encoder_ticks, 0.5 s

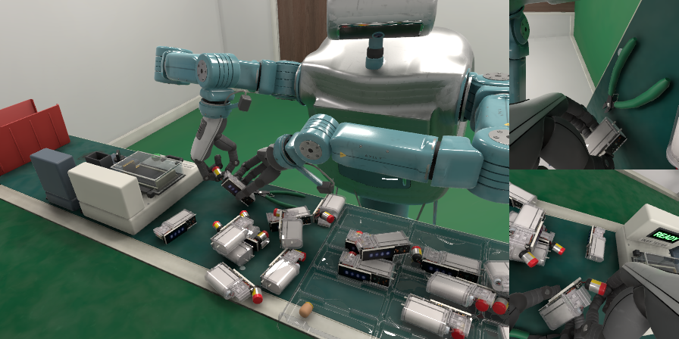R joints 140 53 -93 119 -83 98 -76, 531 -211 56, -31 29 -91, 72 -56 -42, 0, tips 18 40 107, 19 52 109, 6 43 74. L joints 119 11 -88 99 102 -36 -82, 540 -175 37, 52 -60 -61, 80 60 9, 35, tips 15 -22 124, 22 -73 125, 5 -72 125. Torso joints 14. Camera 1091 241 476, -72 -49 -50, -52 85 -9
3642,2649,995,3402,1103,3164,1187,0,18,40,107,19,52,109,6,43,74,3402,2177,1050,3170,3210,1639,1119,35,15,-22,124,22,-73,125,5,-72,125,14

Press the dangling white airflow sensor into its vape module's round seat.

3638,2630,996,3392,1102,3162,1195,0,18,42,105,19,49,107,6,43,69,3402,2177,1050,3170,3210,1639,1119,21,22,-63,106,20,-46,116,4,-59,121,14
